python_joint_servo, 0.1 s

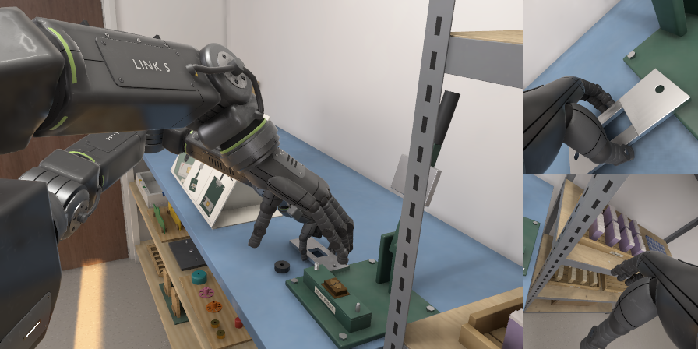R joints 147 4 -114 92 111 -68 79, 468 74 266, 0 0 -100, 100 0 0, 81, tips 13 -10 103, 18 89 104, 3 90 105, -11 90 102, -24 88 86. L joints -20 101 6 105 64 -49 67, 493 486 14, 4 -7 -100, -85 -52 1, 51, tips 13 -7 105, 20 -71 105, 6 -71 106, -8 -35 47, -18 -35 43. Torso joints 644. Base. Camera 491 -395 532, -13 92 -36, 99 14 1
right.servo_j([2.562, 0.072, -1.986, 1.598, 1.931, -1.195, 1.386])
right.gripper.move(0.081)
right.move_thumb(0.013, -0.010, 0.103)
right.move_index(0.018, 0.089, 0.104)
right.move_middle(0.003, 0.090, 0.105)
right.move_ring(-0.011, 0.090, 0.102)
right.move_little(-0.024, 0.088, 0.086)
left.servo_j([-0.348, 1.767, 0.098, 1.840, 1.117, -0.853, 1.163])
left.gripper.move(0.051)
left.move_thumb(0.013, -0.007, 0.105)
left.move_index(0.020, -0.071, 0.105)
left.move_middle(0.006, -0.071, 0.106)
left.move_ring(-0.008, -0.035, 0.047)
left.move_little(-0.018, -0.035, 0.043)
torso.move(0.644)
base.move(0.000, 0.000, 0.000)

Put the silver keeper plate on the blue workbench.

right.servo_j([2.563, 0.073, -1.986, 1.599, 1.931, -1.195, 1.386])
left.servo_j([-0.328, 1.801, 0.102, 1.853, 1.133, -0.897, 1.159])
left.gripper.move(0.054)
left.move_thumb(0.013, -0.006, 0.105)
left.move_index(0.020, -0.073, 0.105)
left.move_middle(0.006, -0.073, 0.106)
left.move_little(-0.018, -0.034, 0.044)
